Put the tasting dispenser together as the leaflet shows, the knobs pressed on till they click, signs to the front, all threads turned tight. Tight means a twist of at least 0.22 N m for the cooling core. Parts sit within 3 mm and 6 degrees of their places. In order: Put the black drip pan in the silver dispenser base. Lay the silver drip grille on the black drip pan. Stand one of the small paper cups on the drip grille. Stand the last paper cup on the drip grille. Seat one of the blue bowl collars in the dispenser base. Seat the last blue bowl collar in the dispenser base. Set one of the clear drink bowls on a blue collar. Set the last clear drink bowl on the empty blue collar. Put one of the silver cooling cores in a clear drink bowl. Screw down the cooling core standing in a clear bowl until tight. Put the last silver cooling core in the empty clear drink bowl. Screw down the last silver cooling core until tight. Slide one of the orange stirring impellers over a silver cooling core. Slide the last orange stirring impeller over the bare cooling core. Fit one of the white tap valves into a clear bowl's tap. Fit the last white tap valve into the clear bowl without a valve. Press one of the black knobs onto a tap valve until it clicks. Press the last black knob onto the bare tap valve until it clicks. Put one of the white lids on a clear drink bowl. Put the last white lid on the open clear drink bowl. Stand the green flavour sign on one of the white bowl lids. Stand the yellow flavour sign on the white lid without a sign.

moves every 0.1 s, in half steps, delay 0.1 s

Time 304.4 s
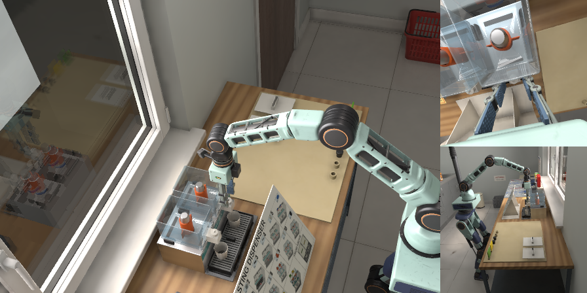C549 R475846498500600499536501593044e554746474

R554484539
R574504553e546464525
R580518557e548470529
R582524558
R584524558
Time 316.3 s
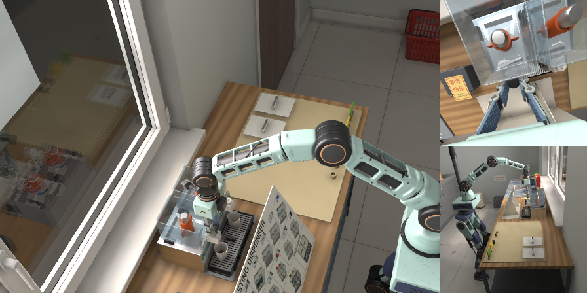C549 R463846468499600501537500593026e547750464

R502466499
R500478500
hold
hold
R500500500
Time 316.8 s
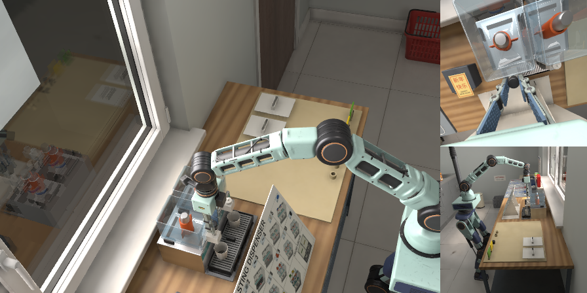C549 R464841468500600501537500593026e548749463

hold
hold
hold
R501514502
R501528502
R501528502
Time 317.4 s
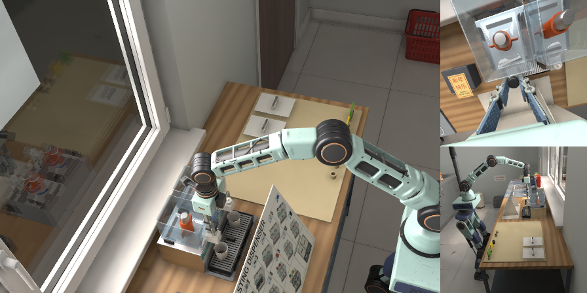C549 R464843468500600501537500593026e548749463

R501518502
hold
hold
hold
R501504502500500500513
hold
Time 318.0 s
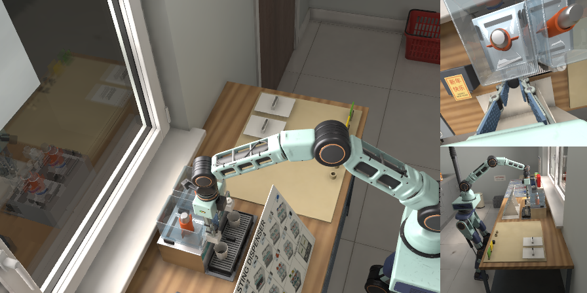C549 R464846468500600500537500593026e547750464

hold
R499500498
hold
hold
hold
hold
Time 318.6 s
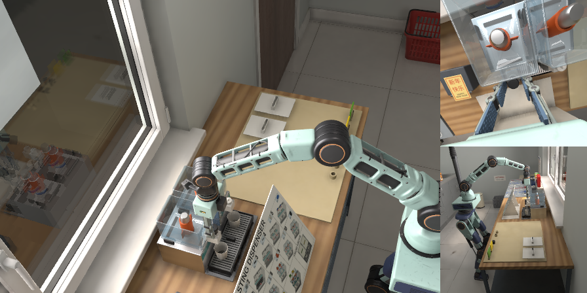C549 R464847468500600500537500593039e547750464

R500482500500500500504
R500464500
R500448500
R503442503
R522450524499504498500
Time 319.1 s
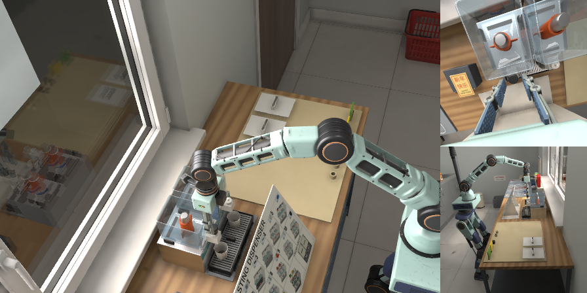C549 R464838468499600500537500593043e549748463

R546464547499508498500
R565490563500512500500
R574514570500514500500
R576526574499514498500
R576526576499514498500
